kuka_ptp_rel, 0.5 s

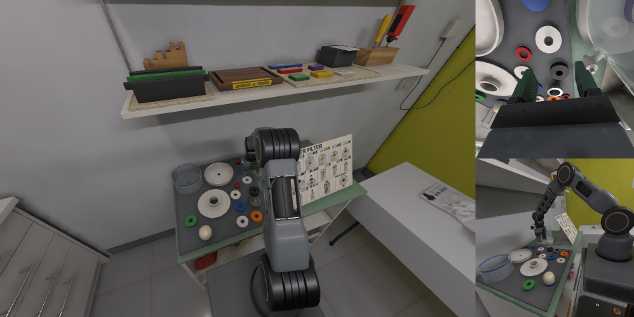R joints 14 40 92 0 49 -12, 545 -124 105, -1 0 -100, -4 -100 0, 65. Torso joints 511. Base. Camera 19 138 745, 69 -25 -68, -33 -94 0

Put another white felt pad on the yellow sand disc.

PTP_REL {A1 -1.27, A2 8.26, A3 -5.05, A4 -0.27, A5 -3.50, A6 0.37}
